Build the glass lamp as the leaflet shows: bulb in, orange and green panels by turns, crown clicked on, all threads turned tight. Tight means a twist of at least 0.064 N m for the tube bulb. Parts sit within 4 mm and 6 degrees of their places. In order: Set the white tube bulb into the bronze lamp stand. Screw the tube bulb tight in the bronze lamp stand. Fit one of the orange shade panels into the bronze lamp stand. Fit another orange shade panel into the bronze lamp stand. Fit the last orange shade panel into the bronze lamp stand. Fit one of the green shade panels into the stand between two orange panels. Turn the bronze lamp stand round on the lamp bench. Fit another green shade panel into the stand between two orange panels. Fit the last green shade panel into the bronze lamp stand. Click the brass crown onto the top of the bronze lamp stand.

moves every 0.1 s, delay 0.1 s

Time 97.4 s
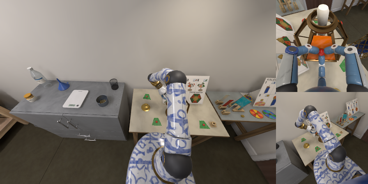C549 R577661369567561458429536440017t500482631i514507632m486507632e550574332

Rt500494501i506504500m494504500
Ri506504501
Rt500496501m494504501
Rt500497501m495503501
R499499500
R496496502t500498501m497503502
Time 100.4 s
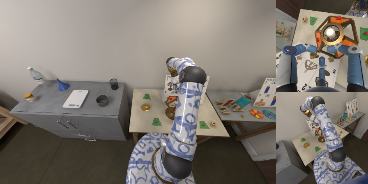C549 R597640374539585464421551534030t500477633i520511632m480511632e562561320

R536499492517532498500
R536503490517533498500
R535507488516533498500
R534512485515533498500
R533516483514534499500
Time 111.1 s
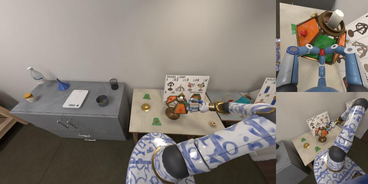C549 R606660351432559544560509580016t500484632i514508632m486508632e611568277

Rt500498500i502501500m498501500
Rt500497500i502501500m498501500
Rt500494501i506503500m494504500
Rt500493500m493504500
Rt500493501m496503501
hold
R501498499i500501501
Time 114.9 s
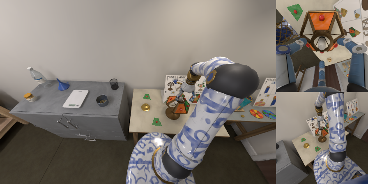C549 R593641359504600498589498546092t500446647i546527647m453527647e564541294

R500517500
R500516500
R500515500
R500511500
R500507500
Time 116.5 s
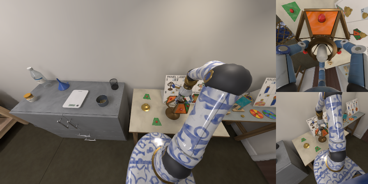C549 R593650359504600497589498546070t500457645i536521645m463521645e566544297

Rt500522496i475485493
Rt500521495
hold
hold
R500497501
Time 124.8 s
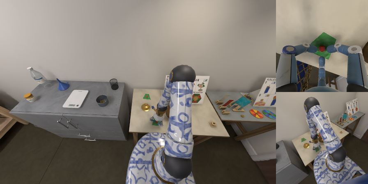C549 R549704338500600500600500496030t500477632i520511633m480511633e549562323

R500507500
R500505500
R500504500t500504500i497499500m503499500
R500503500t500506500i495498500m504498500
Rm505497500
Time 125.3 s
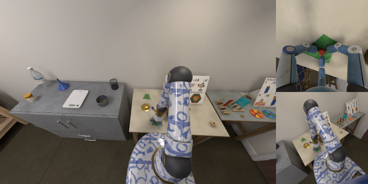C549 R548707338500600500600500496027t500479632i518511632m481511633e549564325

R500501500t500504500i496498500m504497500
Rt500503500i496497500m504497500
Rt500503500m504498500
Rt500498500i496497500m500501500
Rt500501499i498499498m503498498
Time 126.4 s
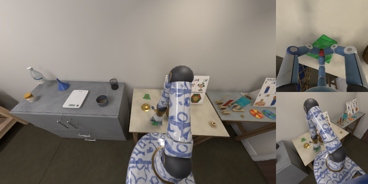C549 R548704338500600500600500496013t500485631i512507631m487507632e549561323

hold
hold
hold
R501490498500500501500
R502479494500498503500
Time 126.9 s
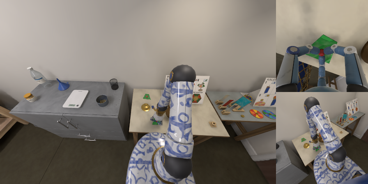C549 R549702338500600500600500496013t500485631i512507631m487507632e551559321

R505468487501494506500
R509461481501491509500
R514457478502489512500
R519457478504488514500e559479431
R525457482507488515500e547483426
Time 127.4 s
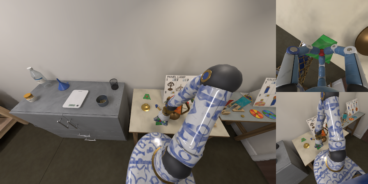C549 R554681329484599503598515512013t500485631i512507631m487507632e573545295

R530458488511489514500e532486425
R534458493516490512500e517489428
R538459498522492509500e507491432
R540462501527494507500e505497436
R546468506531496504500e520512434
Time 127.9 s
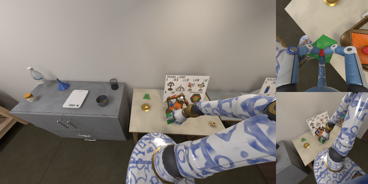C549 R572660326466590529591523535013t500485631i512507631m487507632e581539259

R553474512534497503500e540531429
R556485516531499502500e551547437
R552497519526500501500e551554454
R541506521519501501500e543551473
R530510521513502501500
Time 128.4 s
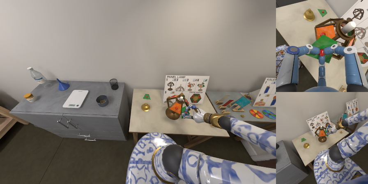C549 R597653335463565566589505544013t500485631i512507631m487507632e602561233

R517511518508502501500
R506510514504501500500
R501506508
hold
hold
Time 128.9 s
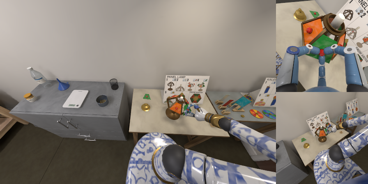C549 R602657341464560571590503543013t500485631i512507631m487507632e610570233

hold
R500500501
R499501502i489496493m510493492
R499501504
R499501504501501499500
R500502504
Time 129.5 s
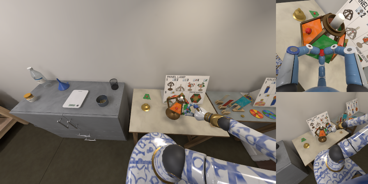C549 R602657342465560572590502543013t500485631i512507631m487507632e611570234

R499502503
R499501504
R499501504
R499502503
R499503502
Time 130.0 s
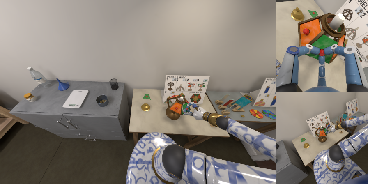C549 R601658344465560572591501543013t500485631i512507631m487507632e612571235

R499502502
R499502502
R499501502
R499501502
R499501502
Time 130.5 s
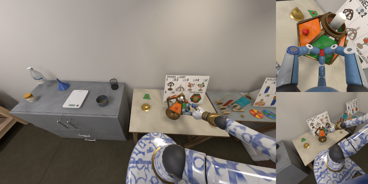C549 R601659345465560572591501542013t500485631i512507631m487507632e613572236

hold
R499501501
R499501501
R499501502
R500500500
hold
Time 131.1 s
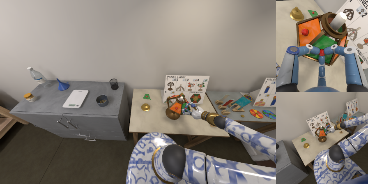C549 R601660346465560572591501542013t500485631i512507631m487507632e613573237

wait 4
Rt500505497i494497496m507495495
Rt500501499i499499499m501499499
Rt500499500i501500500m499500500
Rt500498500i501501500m499501500
Rt500498500i502501500m498501500
Rt500497500i502502500m498501500
Rt500494500i506504500m495503500
Rt500493501i506504501m494504501
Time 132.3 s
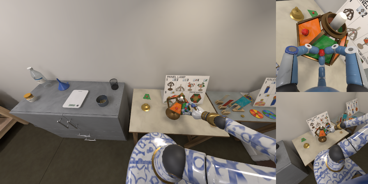C549 R601660345465560572591501542019t500482632i514508631m484508632e613573237

Rt500494501i504502501
Rt500496501i503501501m498502501
R500499499i502501501
R502496496
R504493492t500501500
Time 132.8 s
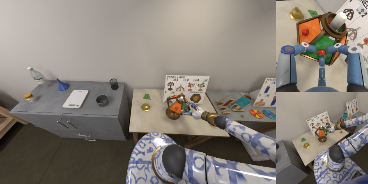C549 R601659345465560572591501542032t500475633i520511632m480512633e612572236

R506489487t500502500
R507489487t500503500i499500500
R504493492
R501498498t500501500
hold
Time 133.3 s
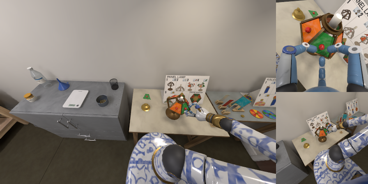C549 R603655340465560572591501542030t500477633i520512632m480512633e609569232

hold
R498492496497502500500
R493483493493504501500
R478477497487507502500
R464475506481511503500m500499500
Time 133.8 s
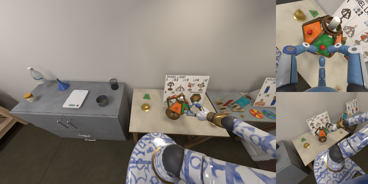C549 R599649338468566568593507537030t500477633i519512632m480512633e600557236

R451479517477515503500
R445485525476517503500
R450495528479516502500
R459501528484514502500e459486546
R464506528486514502500e478496538
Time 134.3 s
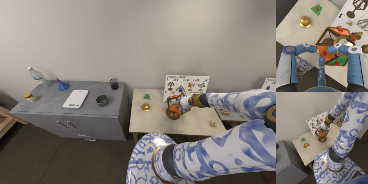C549 R575644350480587546598520505030t500477633i519512632m480511633e568535265

R466512530487513501500
R467517533488513500500
R469523536489513500500
R468531539489514500500
R469538542489514500500
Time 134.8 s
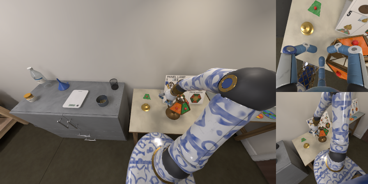C549 R558655368487595529595520476030t500477633i519512632m480511633e564540291

R470541544490514499500
R472542544491514498500
R473542545491514498500
R473542545492514498500
R473541545492514498500
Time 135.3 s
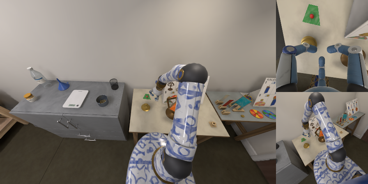C549 R544677391494599514586512450030t500477633i519512632m480511633e552560322

R473540544492513498500e473559543
R475538541493512497500e476563536
R479535534495511497500
R483532526496509498500
R488526518498506500500
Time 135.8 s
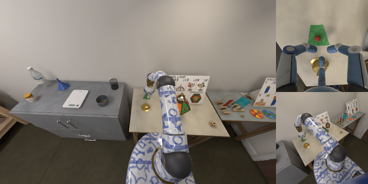C549 R533695410500600501574501432030t500477633i519512632m480511633e540591339

R494521510499503500500
R498513504
R499507501
hold
hold
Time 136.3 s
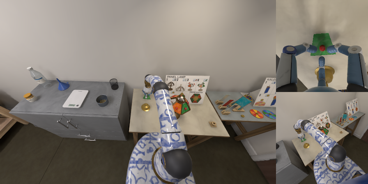C549 R531702413500600500572500430030t500477633i519512632m480511633e538600341

hold
R500502500
R500504500
R501506500
R501506499
R501507499
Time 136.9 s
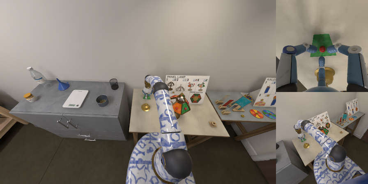C549 R532703413500600500572500430030t500477633i519512632m480511633e538602342

R500507500
R500506500
R500504500t500503500i498498500m503499500
R500502500t500505500i496497500m505498500
R500501500
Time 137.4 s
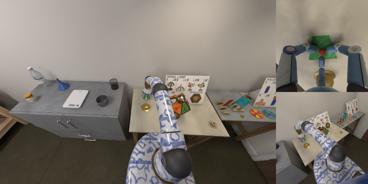C549 R532706413500600500572500430027t500479633i519511632m481511633e538604342

Rt500504500i496498500m505498500
Rt500503500i496498500m504498500
Rt500503500i496498500m504497500
Rt500503500i496497500m504497500
Rt500500499i498499498m502499498
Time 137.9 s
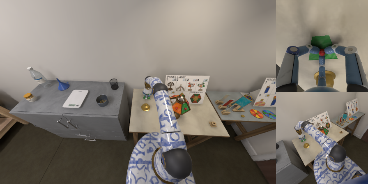C549 R532706413500600500572500430015t500484633i513508633m487507633e538604342

Rt500504497i494496495m507496495
R500498500t500507494i489494491m511494491
R500494500t500508495i488493492m512494492
R500489500i489494492m511494492
R500488500
R500491500
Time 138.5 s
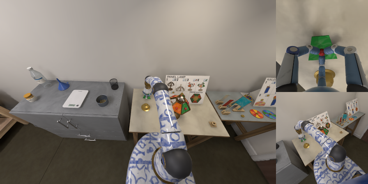C549 R532704413500600500572500430013t500485631i513507631m488507632e538601341

hold
hold
hold
R501492498500496499500
R502484495500490498500
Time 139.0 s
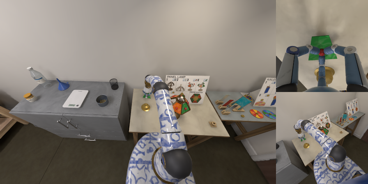C549 R532701412501600500573500432013t500485631i513507631m488507632e538599341

R504482491500482497500
R505485487499474495500
R507487485498468493500
R507488484498465492500
R508489484496464492500
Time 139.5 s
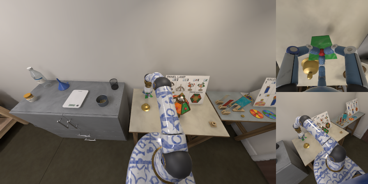C549 R535694406510599502596490473013t500485631i513507631m488507632e538587338

R508489484495463492500e503481493
R508489485493463492500
R508488485492463492500
R508488486491464492500
R508487486490465492500
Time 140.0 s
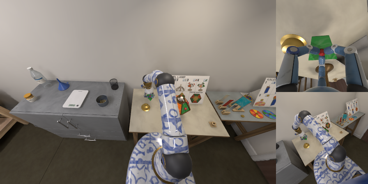C549 R539688398524597502588477541013t500485631i513507631m488507632e538578334

R508487487489465492500
R508486488487465493500
R508485488486465493500
R508486488485466493500
R508485488484466493500e504493496
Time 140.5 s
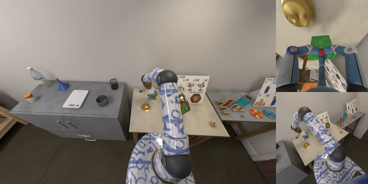C549 R544681392536593500542484589013t500485631i513507631m488507632e539572331

R508486488483466493500e505493496
R508485488483466493500e504493496
R508485488482468493500
R508486488481468493500
R508486488480468493500
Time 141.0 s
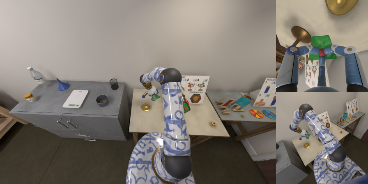C549 R548673385549587497482513597013t500485631i513507631m488507632e541567328

R509487487479469493500
R509487487478469494500
R509488487478470494500
R509488487477471494500
R509488488476471494500
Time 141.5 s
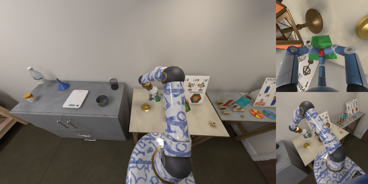C549 R553666378560580495439550561013t500485631i513507631m488507632e542563325

R509488487475472494500
R510489487475472494500
R510489488474473495500e506496497
R510489487474474495500e507496497
R510490487473474495500
